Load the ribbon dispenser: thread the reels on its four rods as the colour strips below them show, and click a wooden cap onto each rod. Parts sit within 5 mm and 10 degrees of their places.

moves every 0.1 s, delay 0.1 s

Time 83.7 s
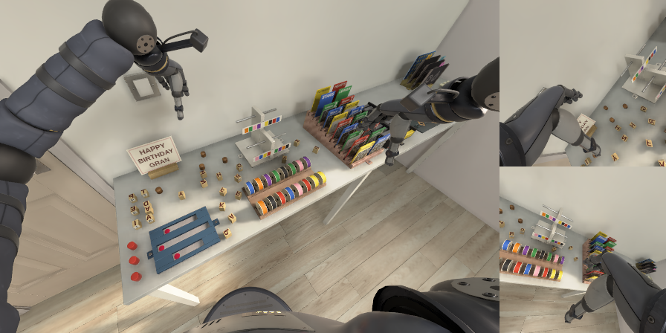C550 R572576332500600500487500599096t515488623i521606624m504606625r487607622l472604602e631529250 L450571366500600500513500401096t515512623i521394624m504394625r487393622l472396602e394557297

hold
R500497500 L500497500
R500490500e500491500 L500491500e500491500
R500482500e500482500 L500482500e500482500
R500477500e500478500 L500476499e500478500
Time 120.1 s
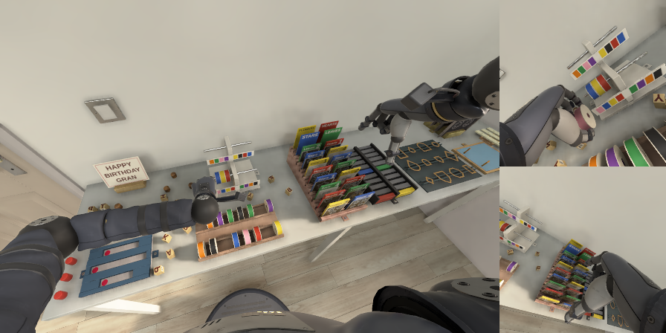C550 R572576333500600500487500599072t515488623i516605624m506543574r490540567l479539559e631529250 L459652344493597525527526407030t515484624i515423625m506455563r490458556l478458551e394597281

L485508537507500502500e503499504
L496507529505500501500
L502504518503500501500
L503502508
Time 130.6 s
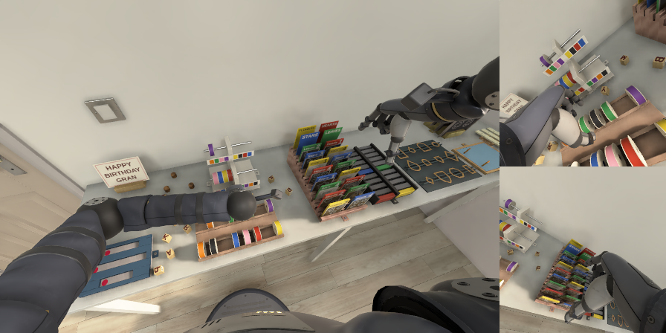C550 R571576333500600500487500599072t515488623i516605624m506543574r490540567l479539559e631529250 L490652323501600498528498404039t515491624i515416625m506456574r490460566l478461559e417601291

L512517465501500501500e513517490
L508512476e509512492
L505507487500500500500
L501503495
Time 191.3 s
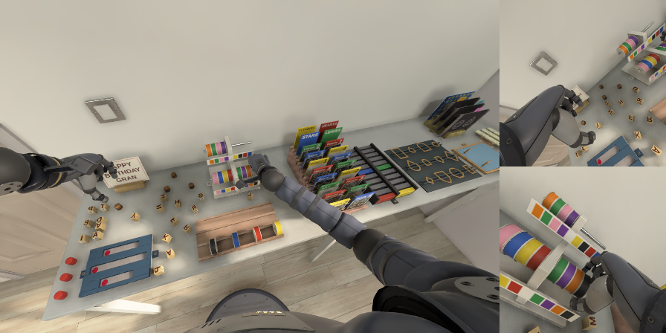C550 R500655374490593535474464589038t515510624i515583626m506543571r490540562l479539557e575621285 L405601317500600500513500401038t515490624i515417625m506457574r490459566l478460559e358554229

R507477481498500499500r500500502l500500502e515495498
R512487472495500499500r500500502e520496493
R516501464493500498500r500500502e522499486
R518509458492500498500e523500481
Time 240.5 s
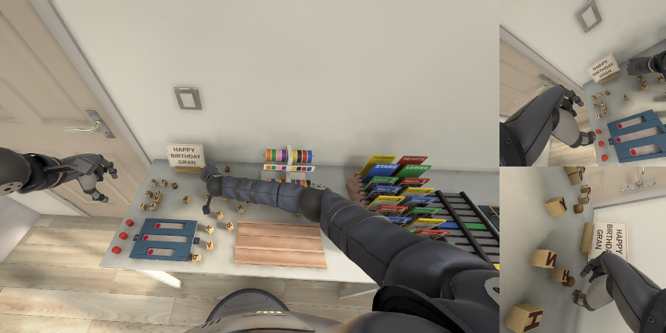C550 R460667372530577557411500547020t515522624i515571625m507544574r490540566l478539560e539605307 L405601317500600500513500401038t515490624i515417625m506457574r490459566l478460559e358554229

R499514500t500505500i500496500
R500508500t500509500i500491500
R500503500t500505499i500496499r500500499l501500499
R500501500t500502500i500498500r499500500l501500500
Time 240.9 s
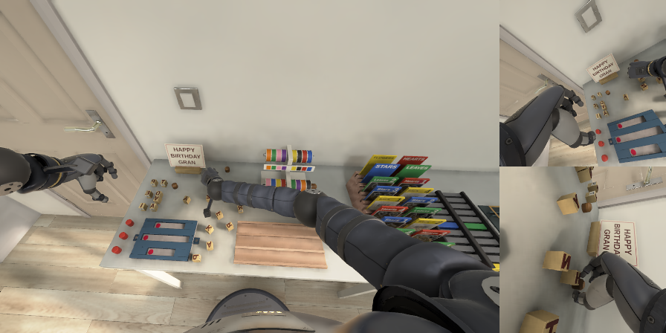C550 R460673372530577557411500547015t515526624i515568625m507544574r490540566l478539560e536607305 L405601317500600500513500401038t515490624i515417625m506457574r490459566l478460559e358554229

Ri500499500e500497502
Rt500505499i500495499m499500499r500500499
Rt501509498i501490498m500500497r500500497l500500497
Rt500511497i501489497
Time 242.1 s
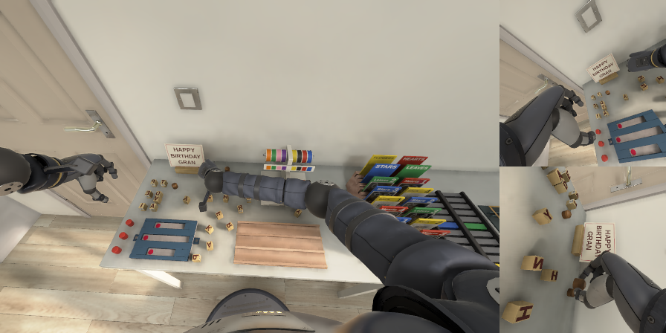C550 R461656368527581552414496551009t515530624i515563625m507544566r490540559l479540553e545603310 L405602317500600500513500401038t515490624i515417625m506457574r490459566l478460559e358554229

R524471486491510512500
R531476490490511512500m500501498r500501499l500501499
R537478493490510512500
R541480496490510512500
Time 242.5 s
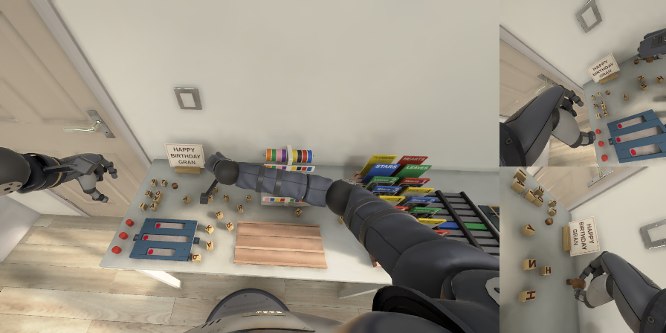C550 R470643361518591537423489563009t515530624i515563625m507544564r490541557l479541552e559603310 L405601317500600500513500401038t515490624i515417625m506457574r490459566l478460559e358554229

R543483498490510512500r499501499l500501499e543495492
R546485500490510512500
R548486501490510512500
R550487502491510512500
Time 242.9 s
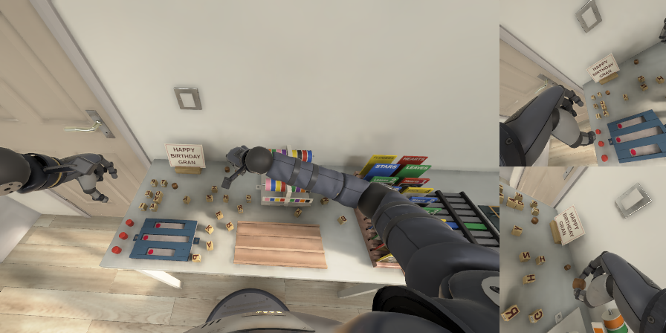C550 R489635359504598521436486576009t515530624i515563625m507545563r490542556l478542551e579601306 L405601317500600500513500401038t515490624i515417625m506457574r490459566l478460559e358554229

R551487503491510512500
R552488504490510511500
R552488504490510511500e542481478
R552488504491510512500e541478476
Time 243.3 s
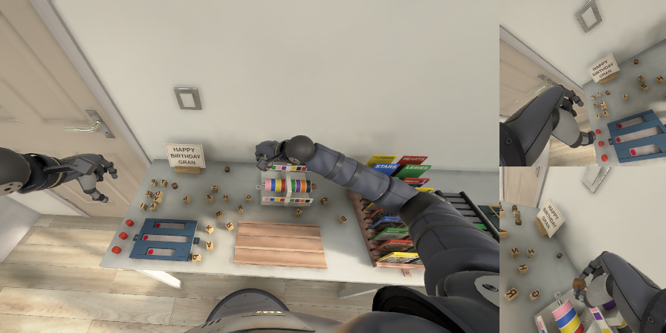C550 R511629360488599507451488587009t515530624i515563625m507545563r490542556l478542551e598597297 L405601317500600500513500401038t515490624i515417625m506457574r490459566l478460559e358554229

R552489503491509512500
R552489503491509512500
R551490504490510512500
R549492504490510512500
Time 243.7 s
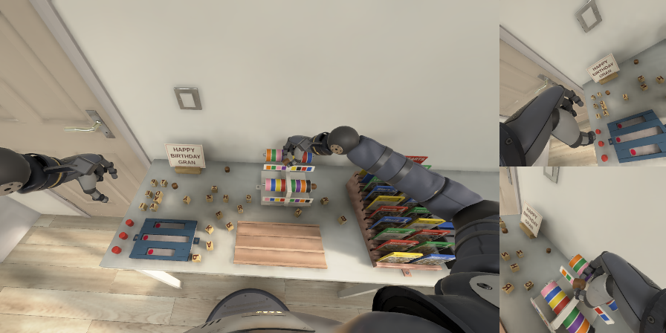C550 R533624361470595497466493594009t515530624i515563625m507545563r490542556l478542551e615587285 L405601317500600500513500401038t515490624i515417625m506457574r490459566l478460559e358554229

R547493505491510512500
R544496507491510512500
R542500508490509512500
R538504510490509512500
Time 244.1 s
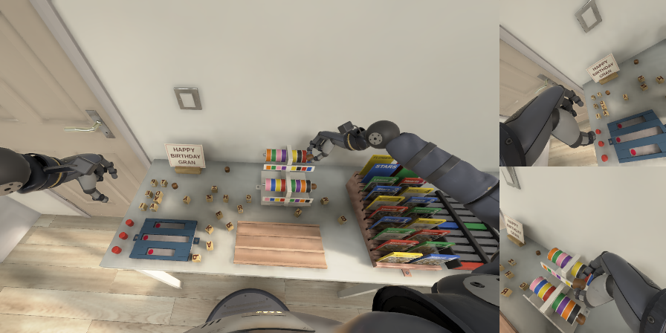C550 R554621363452587490482502598009t515530624i515563625m507545563r490542556l478542551e624579276 L405601317500600500513500401038t515490624i515417625m506457574r490459566l478460559e358554229

R534508512491510512500
R528514515491510512500
R521519518491510512500
R512528522491509511500
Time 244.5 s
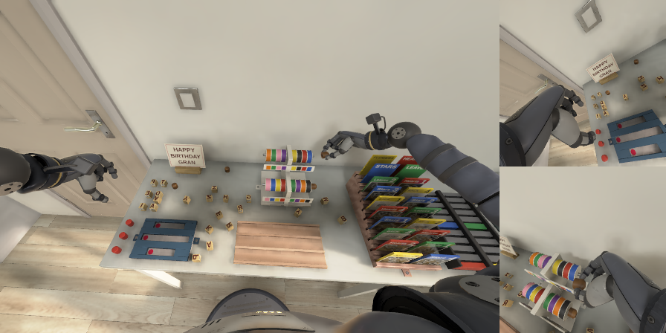C550 R568623369435575486495514599009t515530624i515563625m507545563r490542556l478542551e624580275 L405601317500600500513500401038t515490624i515417625m506457574r490459566l478460559e358554229

R503531523492508510500
R495525515495505506500
R493516507498503502500
R496507502
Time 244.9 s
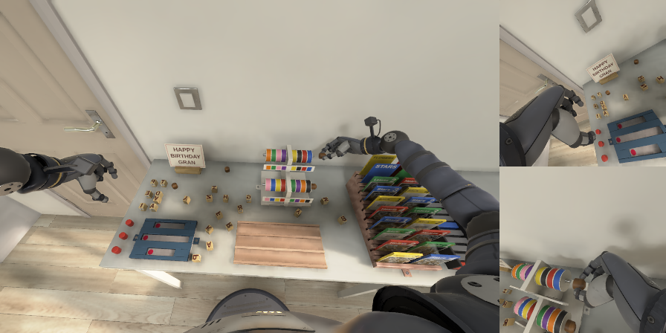C550 R570635377423562486503526597009t515530624i515563625m507545563r490542556l478542551e616589281 L405601317500600500513500401038t515490624i515417625m506457574r490459566l478460559e358554228

hold
hold
R500500500500500500500
R499500500
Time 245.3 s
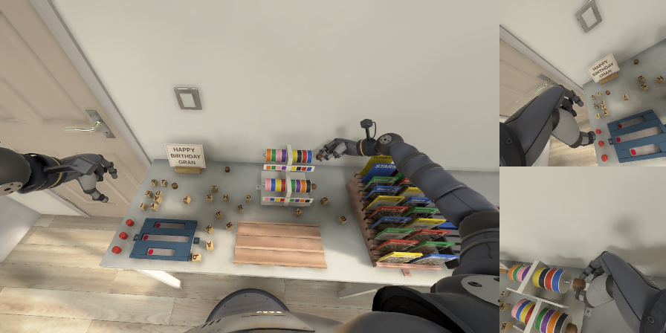C550 R569637378423562487504526596009t515530624i515563625m507545563r490542556l478542551e615591282 L405601317500600500513500401038t515490624i515417625m506457574r490459566l478460559e358554229

R496500501
R493501502
R492501501
R492500501
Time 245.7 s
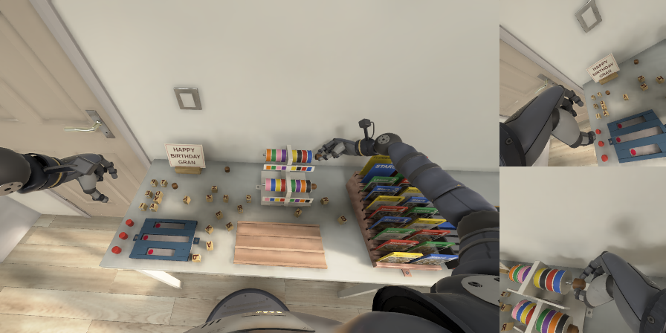C550 R567637379423562487504526596009t515530624i515563625m507545563r490542556l478542551e615591283 L405601317500600500513500401038t515490624i515417625m506457574r490459566l478460559e358554229

R492500500
R493500500
R495500500
hold
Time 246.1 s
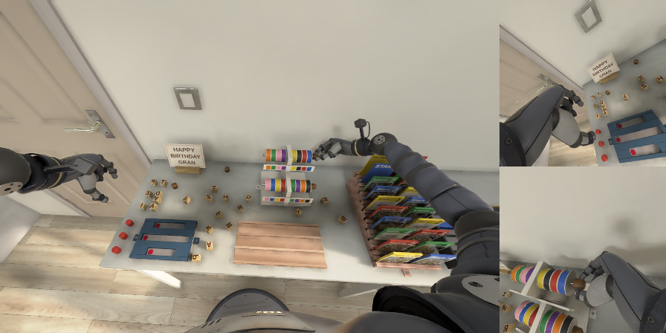C550 R564637379423562487504526596009t515530624i515563625m507545563r490542556l478542551e614591283 L405601317500600500513500401038t515490624i515417625m506457574r490459566l478460559e358554229

hold
hold
Rt501513496i502488496r500501500
R498501501t502522492i504479492m500500501r500501501l501499501e501497501
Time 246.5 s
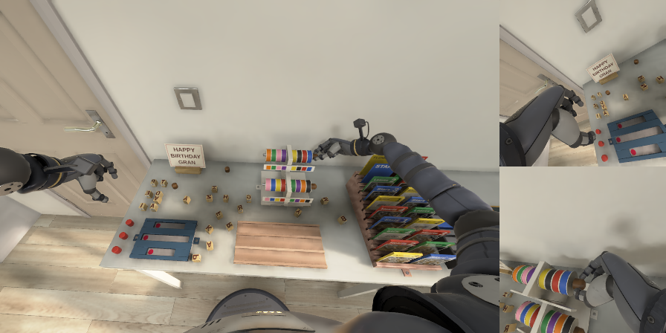C550 R564637379423562487504526596009t515530624i515563625m507545563r490542556l478542551e614591283 L405601317500600500513500401038t515490624i515417625m506457574r490459566l478460559e358554229

R495500501t503528489i505474489
R493500501
R489501501t503528489m500500499r500500499
R486501501l500500499
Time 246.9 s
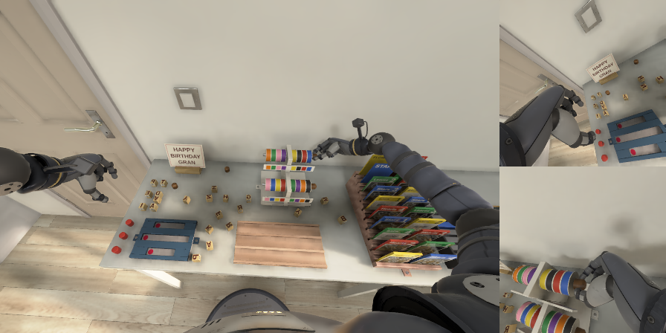C550 R563637379423562487505526596008t514530624i515562624m507545564r490543557l478541552e614590284 L405601317500600500513500401038t515490624i515417625m506457574r490459566l478460559e358554229

R483501501t506528489
R482501501 L497501501
R484501501
R485501501t506528489i505475490
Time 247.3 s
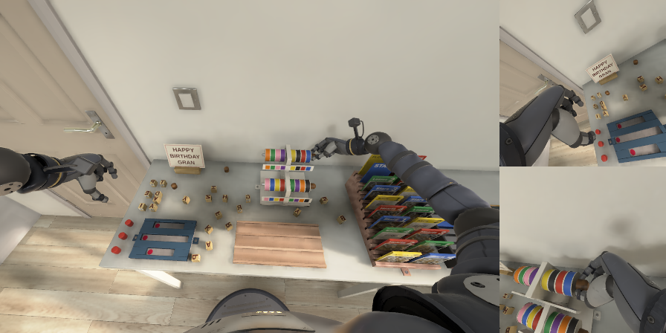C550 R560637379423563487505526596008t512530624i516561624m507545563r490543556l478541551e613591284 L405601317500600500513500401038t515490624i515417625m506457574r490459566l478460559e357554229

hold
hold
R489501500t505522493i503481493
R493501500t502508498i501494498 L496502501
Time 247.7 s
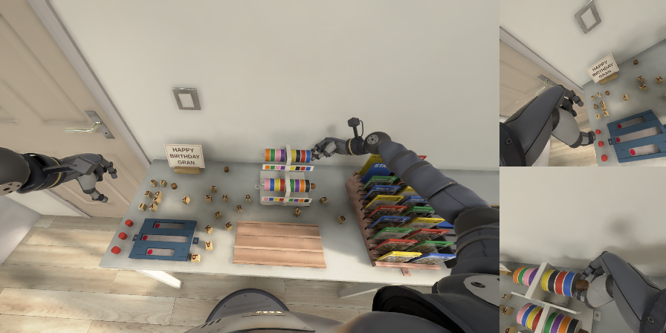C550 R560637379423563488506526596008t511529624i516561624m507545562r490543556l478541551e613591284 L404601317500600500513500401038t515490624i515417625m506457574r490459566l478460559e357554229

R497501500t500499500i500501500
R501501499t500498500i500502500 L498501501
R501501499t501498500i500504500
R502501500t501497500i500504500 L502501502t500496500i500504500
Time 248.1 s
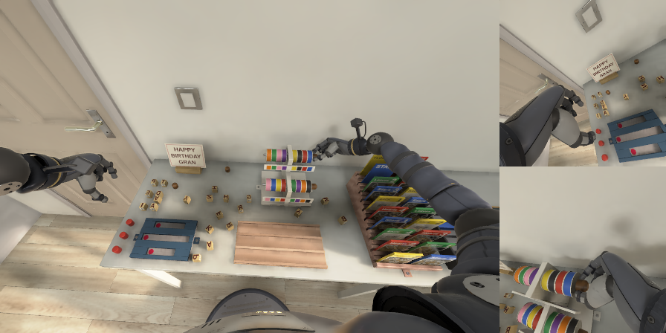C550 R562637379423562487505526596012t511527624i515563624m507545562r490543556l478541551e614591284 L405601317500600500513500401038t515490624i515417625m506457574r490459566l478460559e358554229

R508497500t500498500 L505504505500502501500t500488500i500512500
R516493500t501495500i500505501m500500502r500499501l500499501 L509508509501504503500t500493500i500508500
R520488497501500498500t502488500i500514501m500499506r500497503l501498503 L517515517502506505500t500495500m500500499
R519484493502498495500t503487500i500514501m500499508r500498506l500499504 L524522525503509507500i500503500m499500500
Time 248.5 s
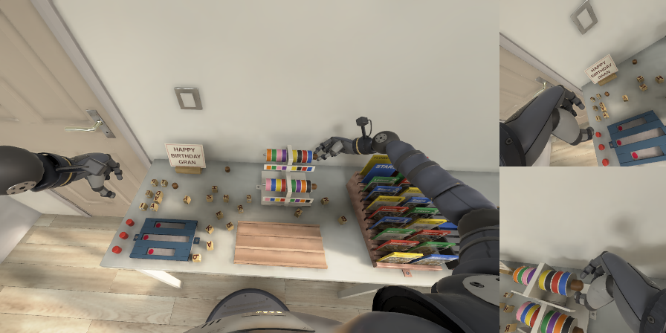C550 R567635379423563487505526597018t512523624i515568625m507545563r490542556l478541551e615590283 L408604321497600501509501400025t515481624i515426626m506457574r490459566l478460559e358555232

R510480485503496490500i499511500m500499507l501499503 L528526529503511508500t500497500m499500500
R499478478504495486500i500505500m499500506r500500503l501499505 L529528530503511508500t500499500i500501500m500500501
R493477473505495484500r500500502 L528528529504511508500t501493499i501508499m501500499
R493476471506495483500i500501500r500500502l500500504 L528527529504511508500t500498500i500501500m501500500
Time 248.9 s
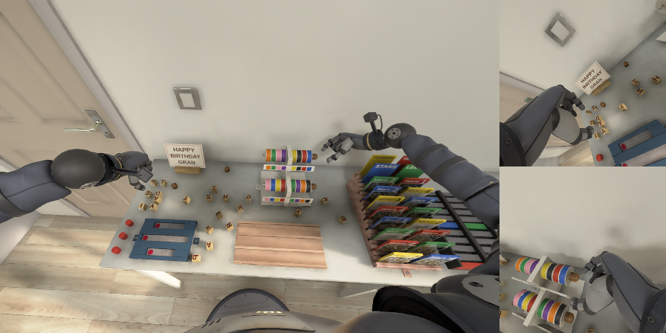C550 R569625369438578487503518598036t514511624i515581625m506544573r490540562l479539557e624578275 L421617335484599507490506401021t515479624i515428625m506457574r490459566l478460559e363564256

R494476470506494483500m500500501r500500502l500500502 L529527530504511509500t500495499i500506499m500500499e520514541
R494477471505494484500r500500502 L530528530504512509500t499501500i499497500m500500501e522515538
R493477472505494484500r500500502 L529528531504512508500t500501500e524517534
R493477471505494483500r500500502 L529528530503511508500
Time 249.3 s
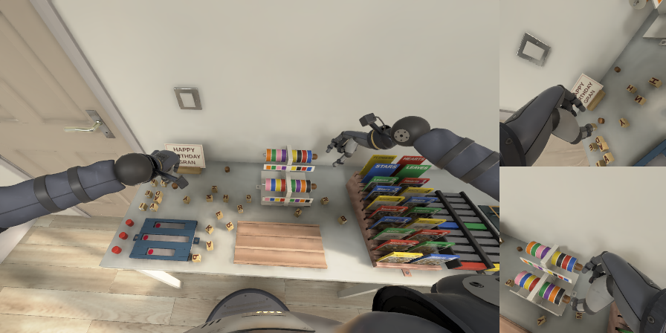C550 R568616358459590490499510599037t514511624i515582625m506544574r490540564l478539559e629569270 L432628348475596515474508404017t515476624i515431625m506457574r490459566l478460559e371569269

R493477471505494483500 L528527530503511509500
R493477471505494483500 L528528530504512508500
R494478472505495484500 L529528530504512508500
R495480474505495485500 L529528530504512508500
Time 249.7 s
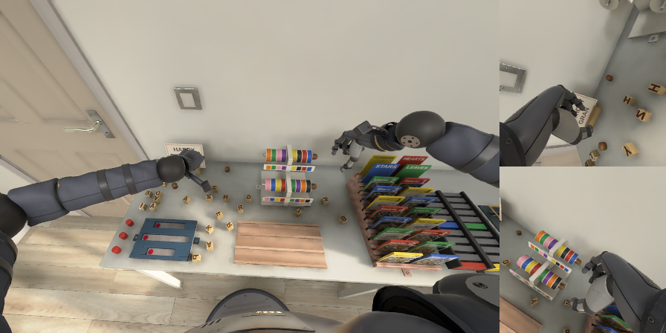C550 R566605344487599497491502600037t515511624i515582625m506544574r490540566l479539559e632559264 L446642363465590526454508411020t515477624i515429625m507457575r490459566l478460559e387579286

R496486480503496489500 L528529530504511508500e535512523
R497492488501498493500 L528528530504511508500
R499496495500499497500 L528528531503512509500
R500499498500499499500 L528528531503512509500
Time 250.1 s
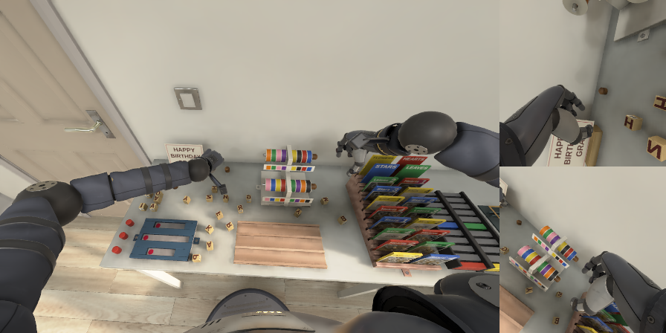C550 R565601338499600500488499599037t515511624i515582625m506544574r490540566l479539559e633557264 L457653375460585535441505420020t515477624i515429625m507457575r490459566l478460559e399583294

R500500500 L527527529504511507500
L524524526503510507500
L516518519502507505500
L509511512502504503500
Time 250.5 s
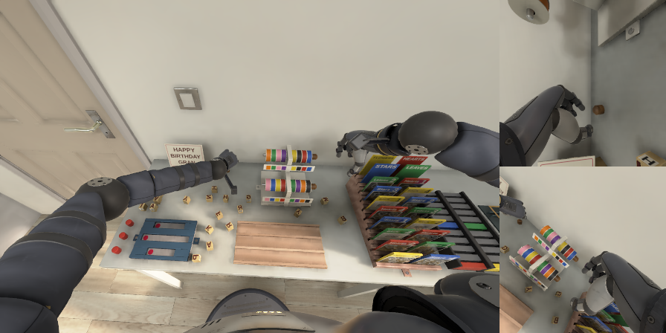C550 R565601338500600501487499599037t515511624i515582625m506544574r490540566l479539559e632557264 L469664388457578545428500430020t515477624i515429625m507457575r490459566l478460559e418589300

L503505506501502501500
hold
hold
hold
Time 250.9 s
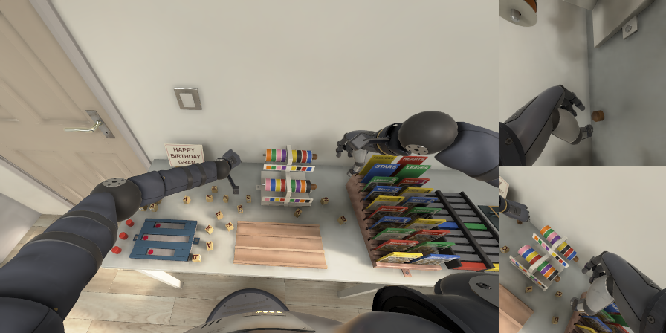C550 R565601338500600500487500599037t515511624i515582625m506544574r490540566l479539559e633557264 L470666390457577547426500432020t515477624i515429625m507457575r490459566l478460559e424590301

L500507500
L500514500
L500516500
L500514500t500497500i500503500
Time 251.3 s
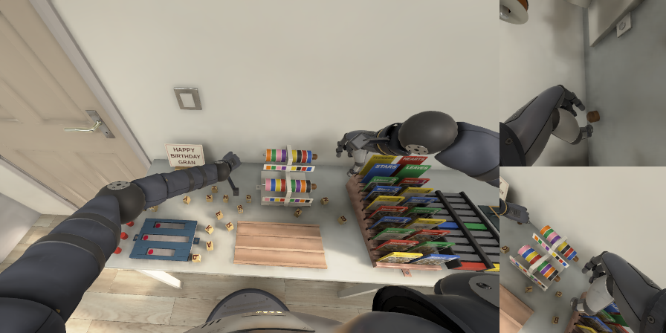C550 R565601338500600500487500599037t515511624i515582625m506544574r490540566l479539559e632557264 L470670390457577547426500432020t515477624i515429625m507457575r490459566l478460559e426592300

L500510500t500490500i501511500
L499504500t500496500i500503500m500500499
Li500502500
Lt500500499i500502500
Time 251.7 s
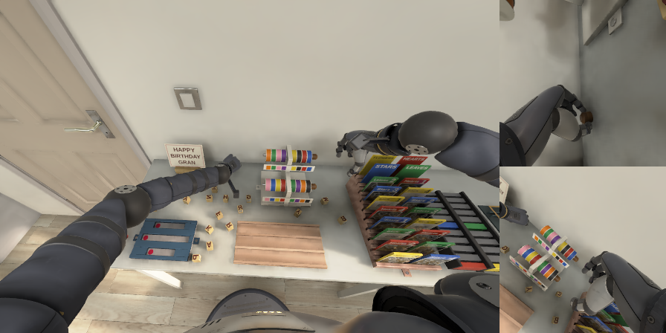C550 R565601338500600500487500599037t515511624i515582625m506544574r490540566l479539559e632557264 L470674390457577547426500432011t515472624i515434625m507457574r490459566l478460559e428595299

Lt501495499i501507499r500500499l500500499
Lt501491498i501511497m500500497r500500497l500500497
Lt501489498i502511497l501500497
L500499500i501510497m500500497r500500497
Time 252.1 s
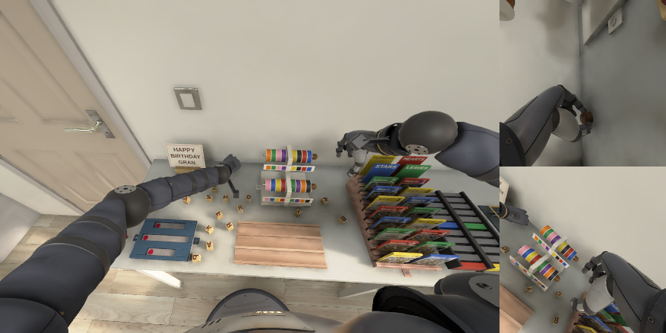C550 R565601338500600500487500599037t515511624i515582625m506544574r490540566l479539559e632557264 L470674390457577547426500432009t515471624i516437625m507457572r490459563l478460557e428595299

L500492500m500500497r500500497l501499498e495493503
L500484500m500500497l501499498e490488505
L502474499499499496500m500500497r500500497l500500498e485484506
L504468498497497492500m500500497r500500497l500500498
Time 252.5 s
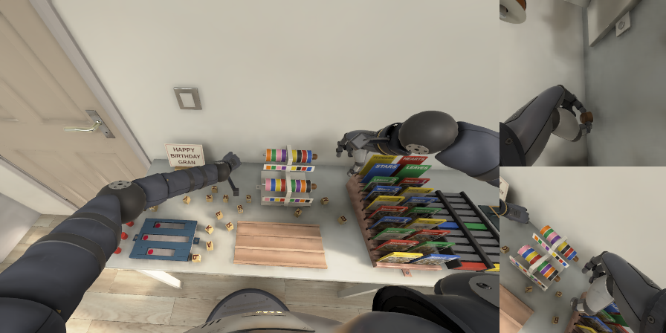C550 R565601338500600500487500599037t515511624i515582625m506544574r490540566l479539559e632557264 L470669390457577547427501432009t515471624i515437625m507456569r490459561l479460555e426592300

L506470499495496488500
L508477498494495485500m500500497r500499497l500499498
L508483498493494484500
L509486498493494484500
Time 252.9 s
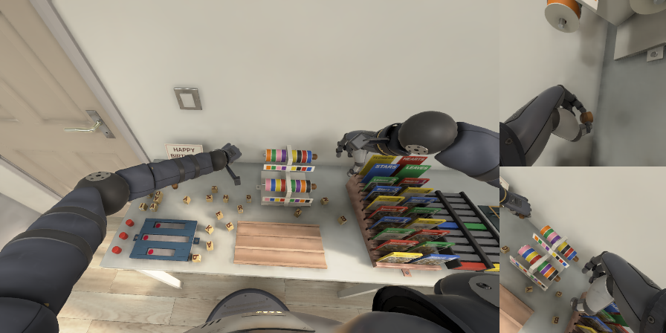C550 R565601338500600500487500599037t515511624i515582625m506544574r490540566l479539559e633557264 L474657389471588538432509427009t515471624i515437625m507456565r490459558l479459552e419586302

L509487498494494483500m500499498r499499499l500499499
L509488497494495483500
L508489497494495484500
L508488498494494484500
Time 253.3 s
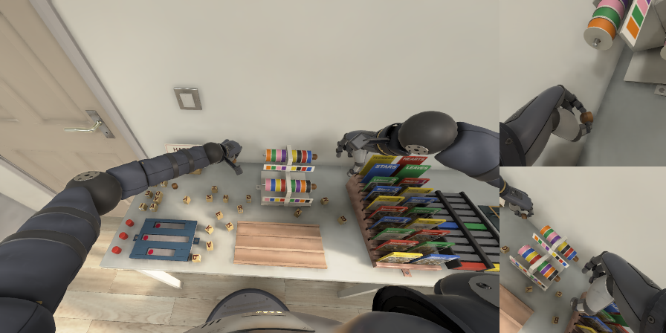C550 R565601338500600500487500599037t515511624i515582625m506544574r490540566l479539559e632557264 L479652388491596528442518420009t515471624i515437625m507455563r490458556l478458551e416584301

L509489497493494483500e494497500
L509489497493495483500
L509490497494495484500
L509490497494494484500
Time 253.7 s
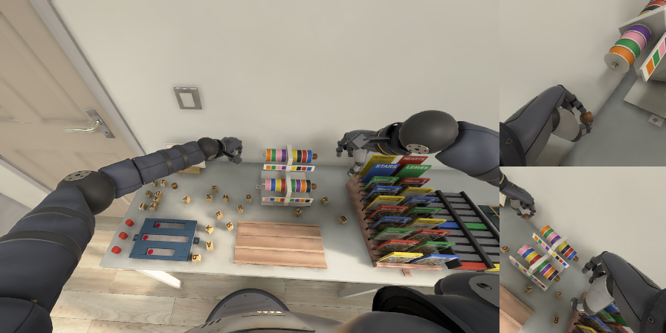C550 R565601338500600500487500599037t515511624i515582625m506544574r490540566l479539559e632557264 L484647386514597518455523414010t515471624i515437625m507455563r490458556l478458551e413583300

L509490497493494484500
L510491497493495484500
L510491496494495483500
L510491496494494483500
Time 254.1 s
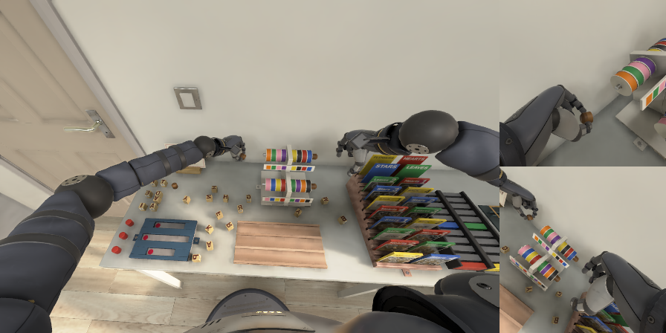C550 R565601338500600500487500599037t515511624i515582625m506544574r490540566l479539559e632557264 L490642384540591510470523407010t515471624i515437625m507455563r490458556l478458551e411586298

L510492496494494484500
L510493496494494484500
L510493496493495484500
L512493496493495483500t500489497r500499499
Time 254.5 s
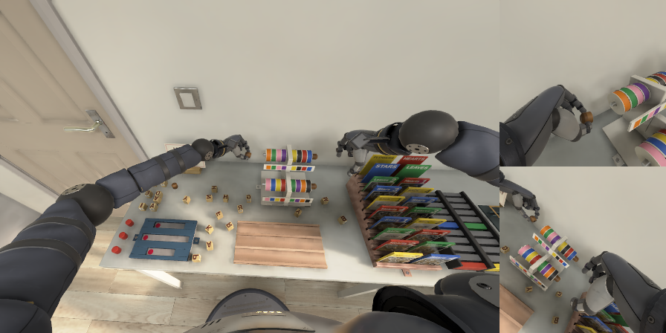C550 R565601338500600500487500599037t515511624i515582625m506544574r490540566l479539559e633557264 L494638382558581507483520404010t515471624i515437625m507455563r490458556l478458551e410589297

L513495496494494484500
L513497496495495486500
L512500497496497490500e506507498
L511502498498498494500e506504499
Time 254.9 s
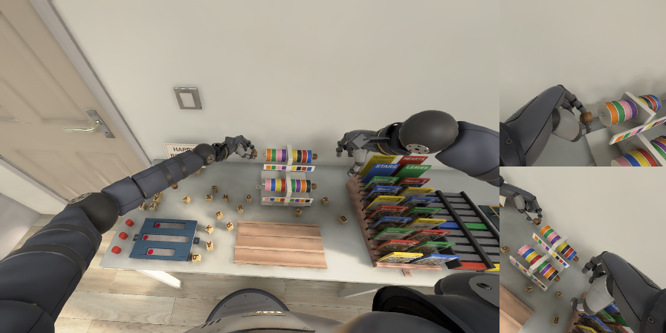C550 R565601338500600500487500599037t515511624i515582625m506544574r490540566l479539559e633557264 L501636381575566505494514401009t514471624i515437625m507455563r490457556l478458551e412594294

L506503498499499497500
hold
L500500500
hold
hold
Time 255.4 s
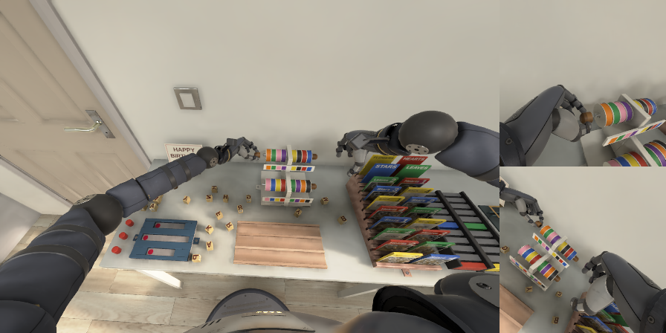C550 R565601338500600500487500599037t515511624i515582625m506544574r490540566l479539559e633557264 L503637380577563505496513401009t514471624i515437625m507455563r490457556l478458551e413596294

L504500501
L507500501
L508499501
L507500500
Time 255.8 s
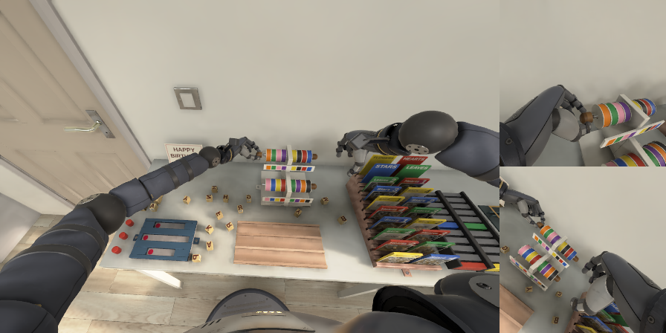C550 R565601338500600500487500599037t515511624i515582625m506544574r490540566l479539559e632557264 L505637381577564505496513401009t514471624i515437625m507455563r490457556l478458551e415596294

L507500499
L507500499
L505500500
hold
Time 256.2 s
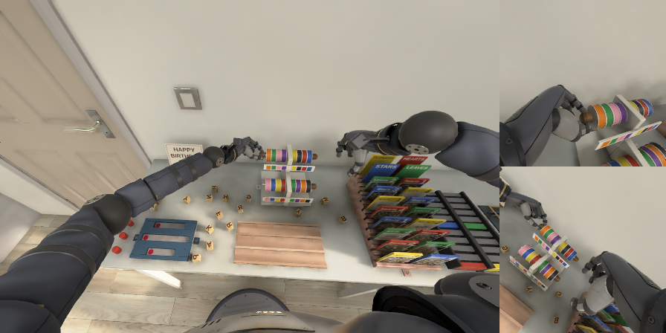C550 R565601338500600500487500599037t515511624i515582625m506544574r490540566l479539559e633557264 L508637381577564505496513401009t514471624i515437625m507455563r490457556l478458551e418597295

hold
hold
Lt503482494i503516495r500500501
L501501500t504472489i505525490m500500501
L505500500i505526489
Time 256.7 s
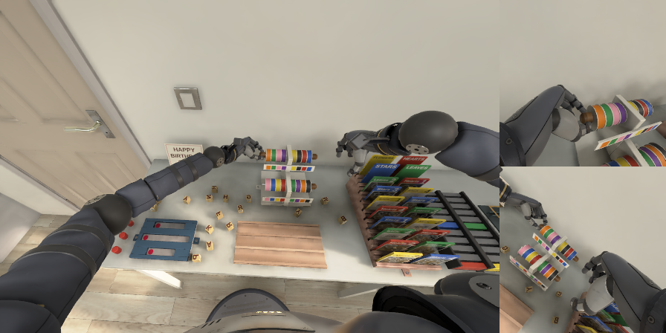C550 R565601338500600500487500599037t515511624i515582625m506544574r490540566l479539559e633557264 L508637381577564505496513401009t515470624i515437625m507455563r490457556l478458551e418597295

L508500500t504471488i505526489m499500500r500499500
L511500500i505526489
L515501500
L518501500
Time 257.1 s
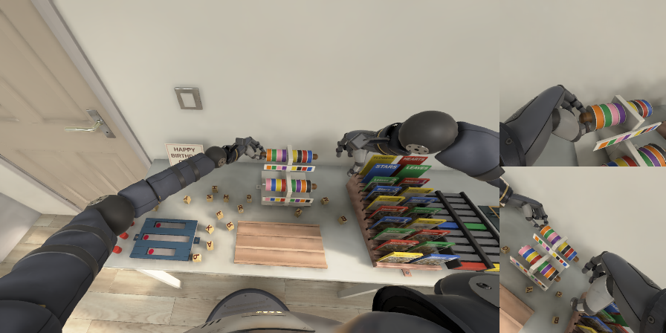C550 R565601338500600501487499599037t515511624i515582625m506544574r490540566l479539559e633557264 L510636381577564505496513401008t513470624i515438625m506455563r490457556l478458551e420598295

R504502501 L520501499t505473490r500500499
L518502500
hold
hold
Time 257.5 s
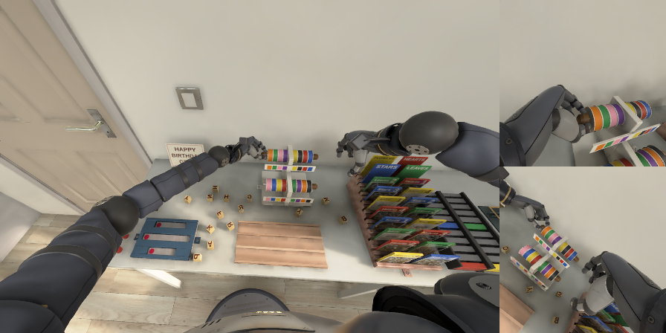C550 R566601338500600501487499599037t515511624i515582625m506544574r490540566l479539559e634557264 L512636381577564506497513401008t512471624i516441624m506456563r490457556l478458551e422599296

hold
L511503499t504479494i503517494
L507503499t501492498i501506498
L503503499t500501500i500499500
